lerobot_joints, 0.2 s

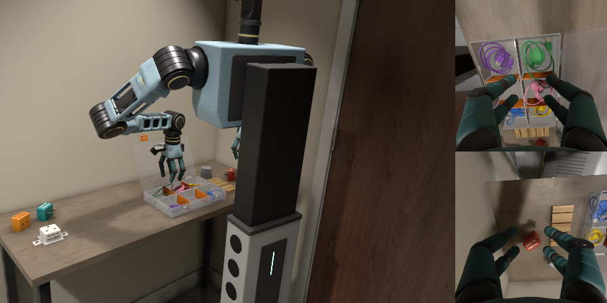R joints -7 -1 11 115 0 -108 -106, 360 -291 896, 0 0 -100, -10 99 0, 40, tips 19 -28 131, 19 28 131, -19 28 131, -19 -28 131. L joints 43 31 -82 104 47 -83 -104, 355 70 872, 0 -1 -100, 100 5 0, 44, tips 19 30 131, 19 -30 131, -19 -30 131, -19 30 131. Torso joints 835. Base. Camera -864 750 1465, 75 -58 -33, -59 -80 8
{"right_j1.pos": -6.8, "right_j2.pos": -1.0, "right_j3.pos": 10.6, "right_j4.pos": 115.2, "right_j5.pos": 0.3, "right_j6.pos": -108.3, "right_j7.pos": -106.3, "right_grip.pos": 36, "right_thumb_x.pos": 18.6, "right_thumb_y.pos": -27.9, "right_thumb_z.pos": 131.4, "right_index_x.pos": 18.6, "right_index_y.pos": 28.0, "right_index_z.pos": 131.1, "right_middle_x.pos": -18.6, "right_middle_y.pos": 27.9, "right_middle_z.pos": 131.1, "right_ring_x.pos": -18.6, "right_ring_y.pos": -27.6, "right_ring_z.pos": 131.3, "left_j1.pos": 43.3, "left_j2.pos": 30.8, "left_j3.pos": -81.9, "left_j4.pos": 104.3, "left_j5.pos": 47.3, "left_j6.pos": -83.2, "left_j7.pos": -104.3, "left_grip.pos": 39, "left_thumb_x.pos": 18.8, "left_thumb_y.pos": 30.0, "left_thumb_z.pos": 131.5, "left_index_x.pos": 18.6, "left_index_y.pos": -29.9, "left_index_z.pos": 130.9, "left_middle_x.pos": -18.6, "left_middle_y.pos": -29.6, "left_middle_z.pos": 131.2, "left_ring_x.pos": -18.6, "left_ring_y.pos": 29.8, "left_ring_z.pos": 131.0, "t1.pos": 835.5, "forward.pos": 0.0, "left.pos": 0.0, "turn_left.pos": 0.0}

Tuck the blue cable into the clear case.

{"right_j1.pos": -6.8, "right_j2.pos": -1.1, "right_j3.pos": 10.6, "right_j4.pos": 115.3, "right_j5.pos": 0.4, "right_j6.pos": -108.4, "right_j7.pos": -106.3, "right_grip.pos": 36, "right_thumb_x.pos": 18.6, "right_thumb_y.pos": -28.1, "right_thumb_z.pos": 131.4, "right_index_x.pos": 18.6, "right_index_y.pos": 28.0, "right_index_z.pos": 131.5, "right_middle_x.pos": -18.6, "right_middle_y.pos": 27.7, "right_middle_z.pos": 131.5, "right_ring_x.pos": -18.6, "right_ring_y.pos": -28.0, "right_ring_z.pos": 131.4, "left_j1.pos": 43.5, "left_j2.pos": 30.6, "left_j3.pos": -81.8, "left_j4.pos": 104.1, "left_j5.pos": 47.5, "left_j6.pos": -83.5, "left_j7.pos": -104.3, "left_grip.pos": 40, "left_thumb_x.pos": 18.8, "left_thumb_y.pos": 30.2, "left_thumb_z.pos": 131.5, "left_index_x.pos": 18.6, "left_index_y.pos": -30.3, "left_index_z.pos": 131.0, "left_middle_x.pos": -18.6, "left_middle_y.pos": -30.0, "left_middle_z.pos": 131.2, "left_ring_x.pos": -18.6, "left_ring_y.pos": 30.2, "left_ring_z.pos": 131.0, "t1.pos": 835.5, "forward.pos": 0.0, "left.pos": 0.0, "turn_left.pos": 0.0}
